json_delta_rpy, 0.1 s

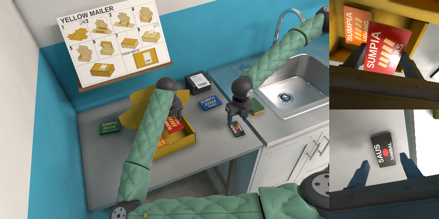R 581 25 66, 0 0 -100, -28 -96 0, 66. L 730 299 123, 0 0 -100, -15 -99 0, 73. Base. Camera 70 628 956, 64 -30 -71, -52 -84 -12

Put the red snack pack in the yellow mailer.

{"right": {"position": {"x": -0.4, "y": 0.2, "z": 0.2}}, "left": {"position": {"x": 0.2, "y": -0.6, "z": 0.0}, "grip": 0.59}}
